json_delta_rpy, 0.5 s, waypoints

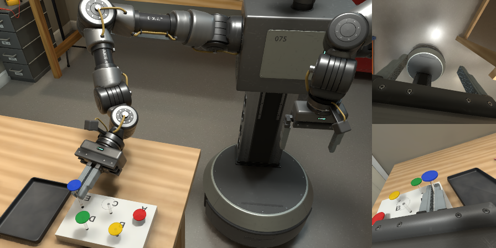R 627 -550 74, 92 -29 -25, -30 -95 0, 5. L 457 -16 107, 0 0 -100, 0 -100 0, 110. Camera 1035 -266 654, -75 -7 -65, -9 100 0

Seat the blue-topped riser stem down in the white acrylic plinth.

{"right": {"position": {"x": 0.0, "y": 0.1, "z": -6.0}, "rotation": {"roll": 0.1, "pitch": 0.1, "yaw": 0.0}, "grip": 0.00}, "left": {"position": {"x": 0.0, "y": 0.2, "z": 0.3}}}
